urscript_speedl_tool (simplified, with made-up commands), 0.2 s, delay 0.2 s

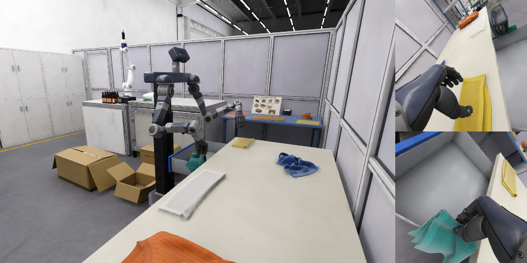R 18 545 1417, 0 98 -19, 47 17 87, 4, tips 16 32 125, 22 50 126, 5 51 127, -13 47 122, -28 49 109. L 345 412 1744, -1 96 -26, 6 26 96, 61, tips 15 -9 124, 21 -84 125, 4 -84 125, -13 -85 122, -27 -87 109. Base. Camera 1346, 0 25 97, 100 -1 0

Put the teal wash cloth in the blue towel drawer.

right: speedl(in_tool([0.005, 0.099, 0.088, 0.42, -0.04, 0.01]), a=5)
right: rq_move(255)
right: set_thumb([0.000, 0.000, 0.000])
right: set_index([0.000, 0.000, 0.000])
right: set_middle([0.000, 0.000, 0.000])
right: set_ring([0.000, 0.000, 0.000])
right: set_little([0.000, 0.000, 0.000])
left: speedl(in_tool([0.000, 0.000, 0.000, 0.00, 0.00, 0.00]), a=5)
left: rq_move(94)
left: set_thumb([0.000, 0.000, 0.000])
left: set_index([0.000, 0.000, 0.000])
left: set_middle([0.000, 0.000, 0.000])
left: set_ring([0.000, 0.000, 0.000])
left: set_little([0.000, 0.000, 0.000])
set_base([0.000, 0.000, 0.00])
